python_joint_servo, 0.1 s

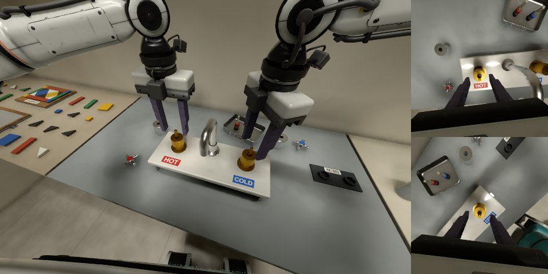R joints 130 28 -114 107 -57 78 137, 395 -100 165, 0 0 -100, -93 -36 0, 63. L joints 105 33 -87 99 104 -99 -122, 445 125 161, 1 0 -100, -17 -99 0, 57. Torso joints 273. Base. Camera 149 7 443, 69 6 -73, 9 -100 0
right.servo_j([2.277, 0.482, -1.993, 1.873, -0.991, 1.362, 2.400])
right.gripper.move(0.063)
left.servo_j([1.830, 0.568, -1.519, 1.720, 1.814, -1.721, -2.136])
left.gripper.move(0.057)
torso.move(0.273)
base.move(0.000, 0.000, 0.000)

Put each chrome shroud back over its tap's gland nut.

right.servo_j([2.293, 0.501, -2.005, 1.832, -0.976, 1.393, 2.429])
right.gripper.move(0.066)
left.servo_j([1.852, 0.557, -1.510, 1.661, 1.833, -1.762, -2.099])
left.gripper.move(0.066)
